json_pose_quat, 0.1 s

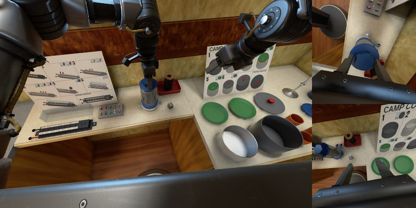R 474 -267 310, 46 11 -88, 23 -97 0, 66. L 544 -4 195, 0 0 -100, 99 15 0, 62. Base. Head -5 54. Camera 123 -6 594, 58 -5 -81, -8 -100 0
{"right": {"position": [0.474, -0.267, 0.310], "rotation": [0.026, -0.964, -0.115, -0.240], "gripper": 0.066}, "left": {"position": [0.544, -0.004, 0.195], "rotation": [0.001, 0.653, 0.757, 0.002], "gripper": 0.062}, "base": [0.000, 0.000, 0.000], "head": [-0.080, 0.949]}

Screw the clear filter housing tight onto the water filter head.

{"left": {"position": [0.544, -0.003, 0.196], "rotation": [0.001, 0.652, 0.758, 0.002], "gripper": 0.039}}
